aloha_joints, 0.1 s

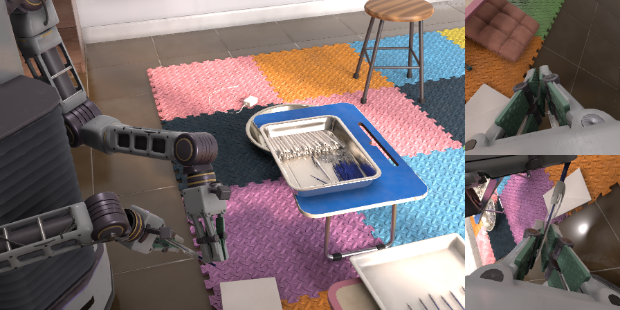R joints 34 17 -62 87 58 -55 -124, 503 143 415, 8 65 -75, -9 -75 -66, 8. L joints 8 4 -4 96 30 -72 4, 621 150 425, 45 -44 -77, -10 -89 45, 5. Torso joints 15. Camera 1121 -551 1252, -45 70 -56, 86 52 -3
[0.135, 0.073, -0.070, 1.670, 0.523, -1.263, 0.073, 0.04, 0.586, 0.289, -1.077, 1.522, 1.018, -0.955, -2.161, 0.07, 0.015]

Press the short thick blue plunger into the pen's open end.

[0.133, 0.073, -0.071, 1.675, 0.522, -1.266, 0.075, 0.00, 0.585, 0.290, -1.077, 1.523, 1.017, -0.954, -2.161, 0.00, 0.015]
